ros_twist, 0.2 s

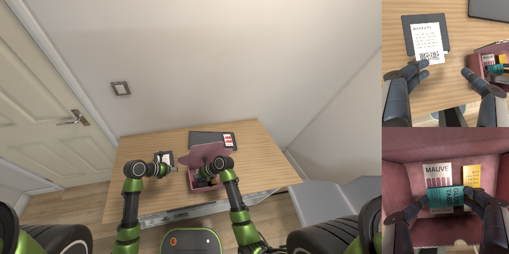R 431 -83 41, 15 3 -99, 17 -99 0, 64, tips 0 -40 145, 12 41 147, -12 41 146. L 439 126 138, 42 -11 -90, -8 -99 9, 62, tips 0 40 145, 12 -39 147, -12 -39 146. Base. Camera 111 -1 853, 67 -1 -74, -1 -100 0

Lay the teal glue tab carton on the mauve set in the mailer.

right_twist: {linear: {x: 0.000, y: 0.000, z: 0.000}, angular: {x: 0.00, y: 0.00, z: 0.00}}
right_gripper: {position: 0.049}
right_thumb: {thumb_x: 0.000, thumb_y: -0.016, thumb_z: 0.005}
right_index: {index_x: 0.000, index_y: 0.016, index_z: 0.003}
right_middle: {middle_x: 0.000, middle_y: 0.015, middle_z: 0.003}
left_twist: {linear: {x: 0.000, y: 0.000, z: 0.000}, angular: {x: 0.00, y: 0.00, z: 0.00}}
left_gripper: {position: 0.062}
left_thumb: {thumb_x: 0.000, thumb_y: 0.000, thumb_z: 0.000}
left_index: {index_x: 0.000, index_y: 0.000, index_z: 0.000}
left_middle: {middle_x: 0.000, middle_y: 0.000, middle_z: 0.000}
cmd_vel: {linear: {x: 0.000, y: 0.000}, angular: {z: 0.00}}
